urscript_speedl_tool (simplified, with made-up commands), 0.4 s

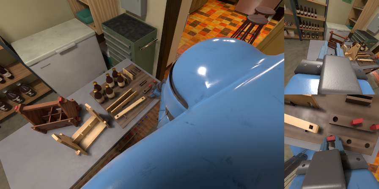R 82 825 528, -41 90 17, 38 0 93, 24. L -452 433 -194, -53 13 84, 84 -5 54, 26. Base. Camera 878, 0 84 54, 100 0 0

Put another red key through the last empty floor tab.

right: speedl(in_tool([0.027, 0.000, -0.055, 0.00, 0.00, 0.00]), a=5)
right: rq_move(254)
left: speedl(in_tool([0.000, 0.000, 0.000, 0.00, 0.00, 0.00]), a=5)
left: rq_move(184)
set_base([0.000, 0.000, 0.000])
